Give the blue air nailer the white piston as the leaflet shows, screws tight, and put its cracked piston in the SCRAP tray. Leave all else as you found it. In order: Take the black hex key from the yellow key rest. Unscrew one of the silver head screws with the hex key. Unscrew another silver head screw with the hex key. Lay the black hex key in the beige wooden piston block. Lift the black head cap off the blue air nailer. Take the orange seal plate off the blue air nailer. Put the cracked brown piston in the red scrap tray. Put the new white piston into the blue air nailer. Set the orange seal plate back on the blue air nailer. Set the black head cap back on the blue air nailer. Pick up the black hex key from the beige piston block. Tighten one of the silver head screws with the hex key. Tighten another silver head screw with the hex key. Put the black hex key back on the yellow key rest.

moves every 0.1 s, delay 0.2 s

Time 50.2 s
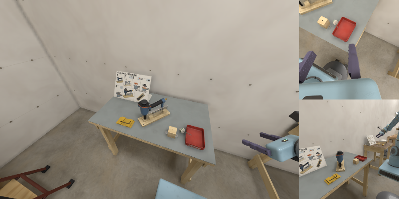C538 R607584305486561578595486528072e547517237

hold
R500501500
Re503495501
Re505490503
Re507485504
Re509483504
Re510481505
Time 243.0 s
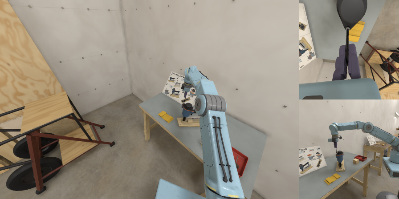C538 R571619412500600500458500409004e565571331

R500505500
R500503500
R500502500
R500502500500504500500
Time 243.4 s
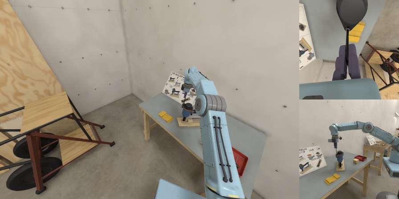C538 R571620412500600500458500409004e565571331

R500502501500522500500
R501502502500541499500
R502502502499551499500
R502501502499554499500
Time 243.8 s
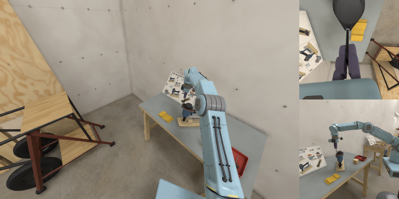C538 R571621413499600500439500421004e565571331

R502501502499554499500
R503501501500553499500
R503501500500552499500
R503501500499552499500
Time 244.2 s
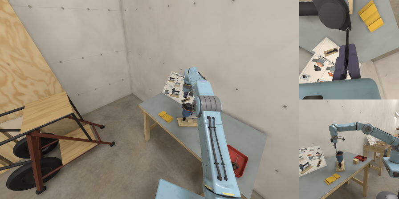C538 R572621414499600500401500489004e563573333

R503501500499552499500
R503501499499552499500
R503500499500553500500
R503500498500552500500
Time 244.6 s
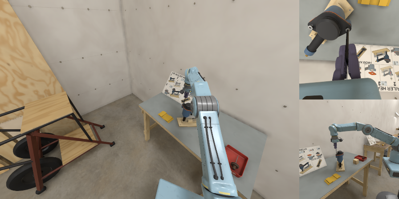C538 R573621414500600500422500562004e561574333

R502500498500552499500
R501500497499552499500
R501500497500552500500
R501500497500552500500
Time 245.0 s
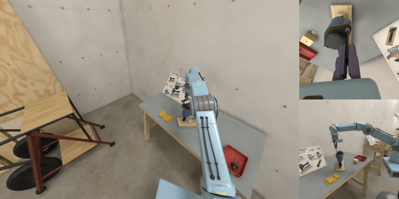C538 R574621413500600500489500599004e559573333

R500500497499552500500
R500500498499552499500
R499500497500553499500
R499500498501553499500
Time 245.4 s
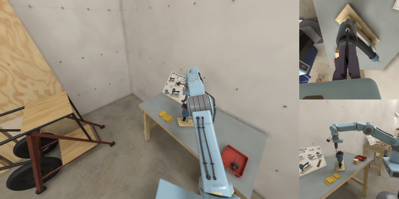C538 R574621412500600500562501578004e556572333

R498500498500553499500
R498501499500555500500
R498501499501548500500e487503502
R499501500501528499500
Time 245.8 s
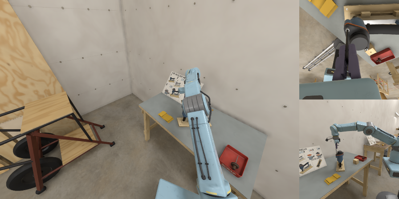C538 R573621411500600499600500510004e551573333

hold
hold
R501497500500498500500
R501494500500493500500
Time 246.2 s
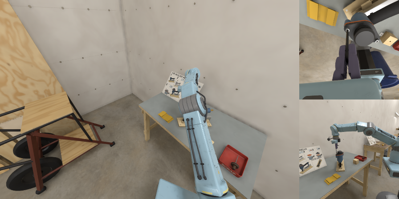C538 R572622411500600500597500475004e548574333

R501494500500475500500
R502498501500456500500
R502500502500448501500
R502500502500448501500
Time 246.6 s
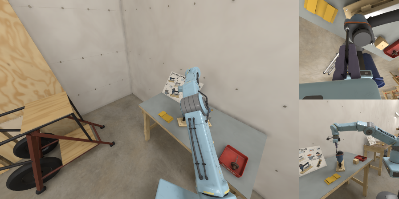C538 R573620411500600500600500501004e549573333

R502500502500447500500
R501500503500447500500
R501500503499448501500
R500500503499447501500
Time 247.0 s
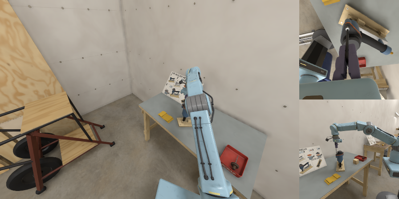C538 R574620412500600501562500578004e555572333

R499501503500447500500
R498500502500447500500
R499500502500447500500
R499500502500448501500
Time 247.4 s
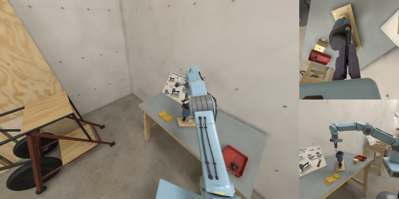C538 R574620413500600500488500599004e559573333

R498500502500448501500
R497500501500447500500
R496500501500448500500
R497499500500447500500
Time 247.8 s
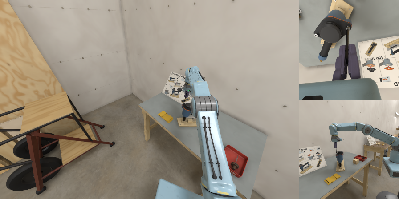C538 R573620414500600500427500569004e561574334

R498500500500448501500
R497500499500447501500
R497500498500447500500
R498500498501447500500
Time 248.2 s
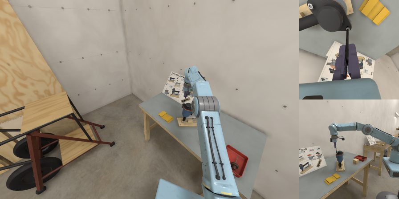C538 R572620414500600500400500497004e562574333

R499500498500448501500
R499499498500448501500
R499500497500447501500
R500500497500447501500
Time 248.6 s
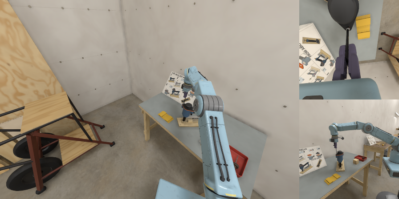C538 R571620413500600500432500427004e564572332

R501500497500447501500
R501500498500448500500
R501500498501462500500
R500501499500478501500
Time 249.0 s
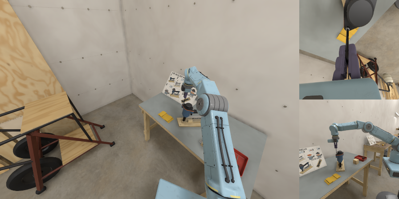C538 R571620412500600500505500400004e566570330

R501501499500491501500
R501502500500497500500
R500502500
R499505500
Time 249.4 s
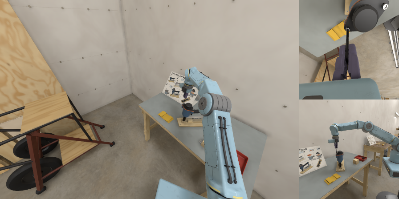C538 R572620411500600500535500406004e568569330

hold
hold
R500500501500522500500
R499500502500545500500
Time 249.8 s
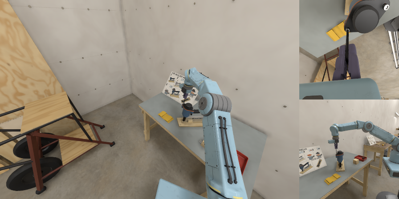C538 R571622411500600500535500406004e568569330

R499500503499553499500
R499500503499553499500
R500500503500553499500
R501500503500553499500
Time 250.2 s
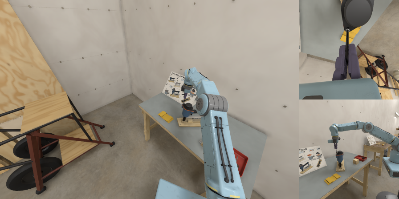C538 R571622412499600500473500404004e566570331

R501500503500553498500
R502500502500553498500
R503500502500553499500
R503500501500554499500
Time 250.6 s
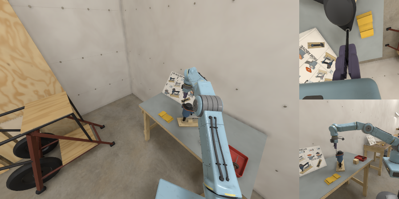C538 R571622413500600500412500452004e563572332

R503500501500554499500
R503500500500554499500
R503500500499553499500
R503500499500553499500
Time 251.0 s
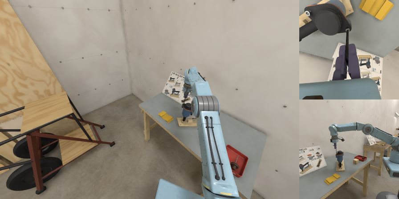C538 R573622414500600501405500531004e562573333

R503500498500554499500
R503500498500554500500
R502500498500553500500
R502500497500553499500
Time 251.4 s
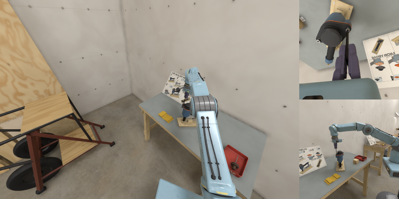C538 R574622414500600500456500590004e560574333

R501500497500554499500
R501500497500554500500
R500500497500554500500
R499500497500554499500
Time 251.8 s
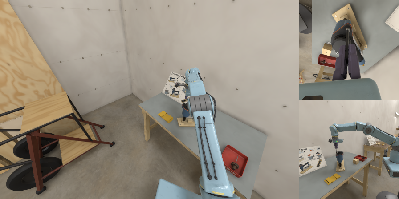C538 R574622412500600500535500594004e557573333

R499500497500553499500
R498499498500553500500
R498499498500554500500
R498499499500553499500
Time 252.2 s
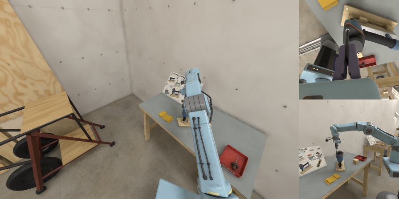C538 R574622411500600500592500540004e552572333

R498497499500539499500
R499495500500515499500
R501494500501487500500
R502497500500463501500
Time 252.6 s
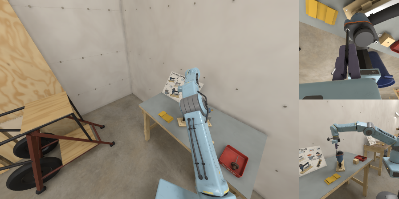C538 R573621411500600499597500477004e549574333

R503500501500451501500
R502500502500447500500
R502500502500447500500
R501500503500448501500
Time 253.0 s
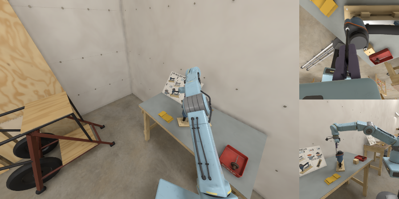C538 R574620411500600500591500541004e552572332

R502500503500448501500
R501501503499448500500
R499500503500447500500
R498501503500447501500
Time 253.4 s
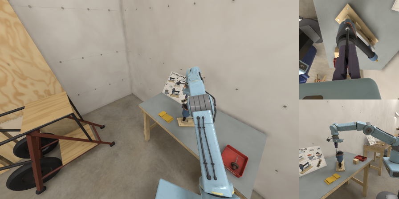C538 R574620412500600500544500590004e556572333

R499500502500448501500
R498500502500448500500
R498500502500447500500
R497500501500447500500
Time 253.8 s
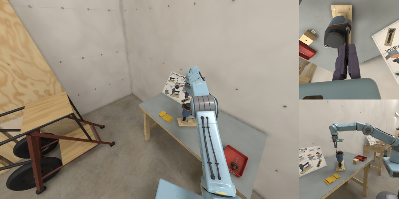C538 R574620413499600500467500594004e560574333

R498501501500448500500
R498499501500447500500
R497499500500447501500
R497500499500447501500
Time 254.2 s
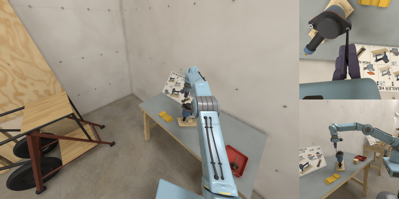C538 R573620414500600500410500543004e562574333

R497500498500447500500
R498500498500448500500
R498500498500447501500
R498500498500447501500
